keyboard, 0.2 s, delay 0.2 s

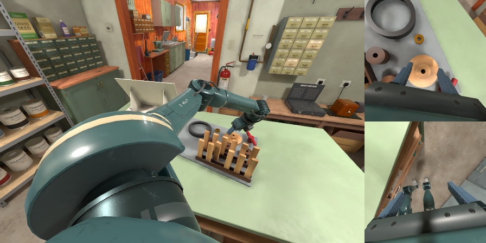R 390 309 -80, 0 100 0, 46 0 -89, 110. L 289 466 567, -17 90 40, 92 0 40, 63. Base. Head 63 35. Camera 1388, 0 58 81, 100 0 0

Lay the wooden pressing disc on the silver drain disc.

L> a1 f10 s1 x11
